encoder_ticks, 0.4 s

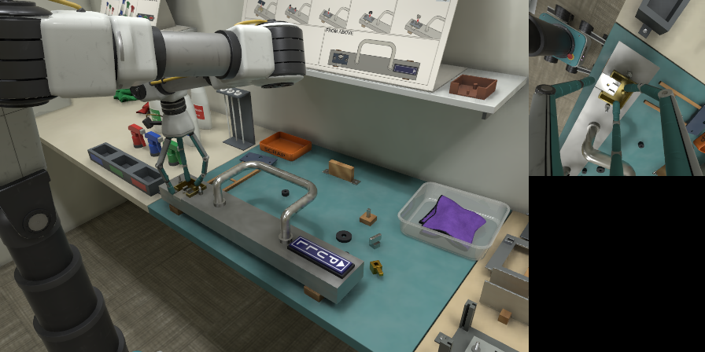R joints 79 18 -108 117 71 -77 104, 404 53 88, -2 -2 -100, 100 -2 -2, 53, tips 0 -55 200, 20 11 200, -19 10 199. Torso joints 453. Base. Camera -146 -763 672, 61 59 -52, 66 -75 -8
2945,2254,817,3374,2858,1168,3228,53,0,-55,200,20,11,200,-19,10,199,453,0,0,2048

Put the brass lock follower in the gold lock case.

2949,2255,822,3378,2865,1163,3228,50,0,-54,200,18,9,200,-18,10,199,453,0,0,2048
